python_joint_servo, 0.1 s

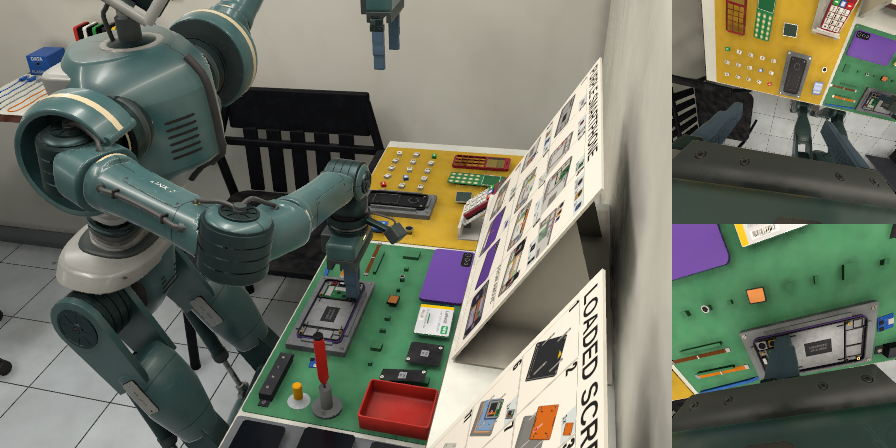R joints 83 24 -100 106 -100 80 -96, 389 -47 36, 0 -1 -100, -1 -100 1, 0. L joints -12 122 30 110 125 -92 33, 365 337 320, 0 0 -100, 0 -100 0, 110. Torso joints 367. Base. Camera 698 -992 759, -28 81 -51, 95 29 -7
right.servo_j([1.451, 0.413, -1.747, 1.853, -1.738, 1.400, -1.669])
right.gripper.move(0.000)
left.servo_j([-0.216, 2.134, 0.525, 1.921, 2.175, -1.606, 0.574])
left.gripper.move(0.110)
torso.move(0.367)
base.move(0.000, 0.000, 0.000)

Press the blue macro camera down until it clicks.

right.servo_j([1.446, 0.412, -1.750, 1.850, -1.743, 1.396, -1.670])
